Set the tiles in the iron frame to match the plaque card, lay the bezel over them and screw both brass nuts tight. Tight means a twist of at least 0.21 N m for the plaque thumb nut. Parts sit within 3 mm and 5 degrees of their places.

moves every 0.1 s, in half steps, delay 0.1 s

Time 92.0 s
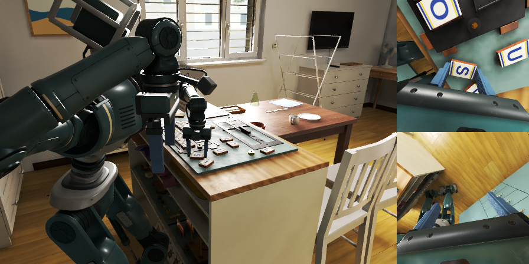C521 R484561372500600500492500400110e428539334 L500628512500600500599500487056e480571583

L500496500
L499476503
L499454512499498498493
L500448545500486500504
L499456583500472500500
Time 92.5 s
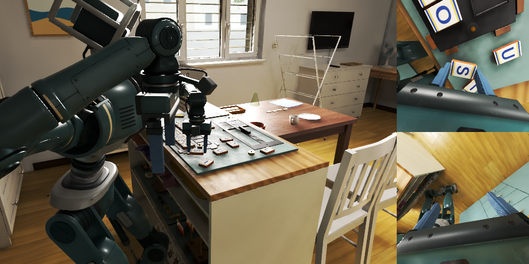C521 R484561372500600501492500400110e428539334 L499621513500600500599499489055e479569584

L498474613500462500500
L498492626501458502500
L498500631501456502500
L497502629503458501500
L498504622502460499500
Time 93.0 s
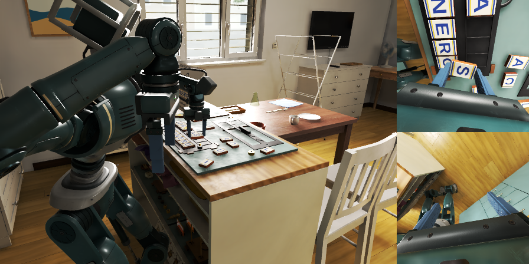C521 R484561372500600501492501400110e428539334 L498617545500600500597500525055e451560599

L499510606500464500500
L501522569500476500500
L500532531500490500500
L501524511
hold
